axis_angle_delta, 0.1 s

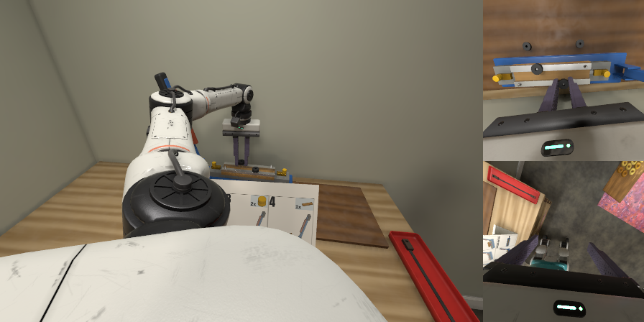R 434 -72 460, 0 0 -100, 0 -100 0, 128. L 213 778 121, 0 0 -100, -97 26 0, 24. Base. Head 80 32. Camera 86 88 564, 15 83 -53, 98 -18 0

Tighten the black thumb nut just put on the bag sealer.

right position: 0.0 0.0 0.0
left position: 0.2 0.3 0.0; rotation: 0.02 0.00 -1.00 26.3; gripper: 1.3
base: 0.0 0.0 0.0
